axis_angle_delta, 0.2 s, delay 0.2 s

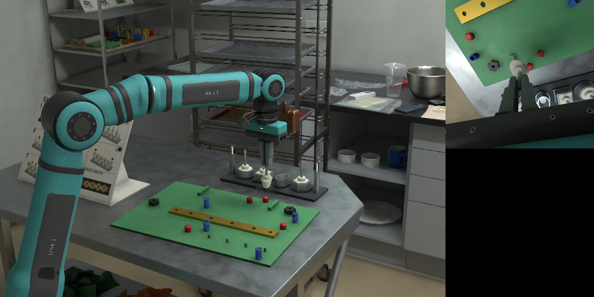R 794 -2 153, 0 0 -100, -33 94 0, 7. Camera -188 -1311 799, 50 79 -35, 84 -55 -3

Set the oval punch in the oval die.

position: 9.6 6.8 -0.4; rotation: 0.02 0.00 -1.00 16.9; gripper: 0.0
